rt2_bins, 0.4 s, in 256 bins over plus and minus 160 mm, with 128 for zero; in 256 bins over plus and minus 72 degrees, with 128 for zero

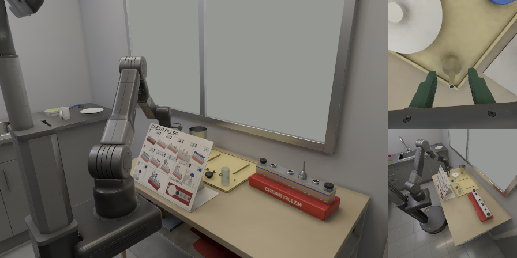R 542 327 68, 0 -1 -100, -75 -66 0, 44. Base. Camera -298 -807 665, 65 70 -32, 73 -69 -2

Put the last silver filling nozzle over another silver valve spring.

0 129 128 102 128 128 128 153 128 128 128
